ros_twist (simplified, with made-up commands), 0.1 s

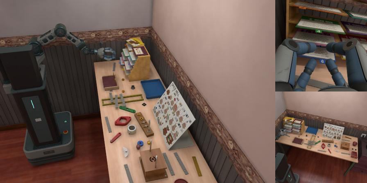R 171 -743 139, -11 -96 -24, -80 23 -55, 37, tips 0 -28 157, 28 0 157, 0 28 157, -28 0 157. Base. Camera -1762 -463 1184, 76 -21 -61, -25 -97 1

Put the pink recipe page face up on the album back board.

twist: {linear: {x: 0.037, y: 0.026, z: -0.059}, angular: {x: -0.21, y: -0.36, z: 0.00}}
gripper: {position: 0.037}
thumb: {thumb_x: 0.000, thumb_y: 0.000, thumb_z: 0.000}
index: {index_x: 0.000, index_y: 0.000, index_z: 0.000}
middle: {middle_x: 0.000, middle_y: 0.000, middle_z: 0.000}
ring: {ring_x: 0.000, ring_y: 0.000, ring_z: 0.000}
cmd_vel: {linear: {x: 0.000, y: 0.000}, angular: {z: 0.00}}
